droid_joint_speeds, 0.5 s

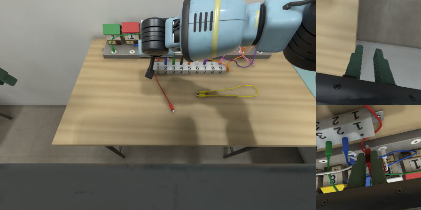R joints 131 8 -108 86 56 -68 90, 652 6 81, 64 -1 -77, 1 100 0, 10. L joints 145 78 -95 119 98 -97 37, 436 391 183, 8 0 -100, 8 100 0, 20. Torso joints 301. Base. Head 0 60. Camera 213 0 444, 50 0 -87, 0 -100 0

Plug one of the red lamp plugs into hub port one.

[-0.05, 0.02, -0.02, 0.00, -0.05, 0.02, 0.03, 1.00, 0.00, 0.00, 0.00, 0.00, 0.00, 0.00, 0.00, 0.82, 0.000, 0.000, 0.000, 0.000, 0.00, 0.00]
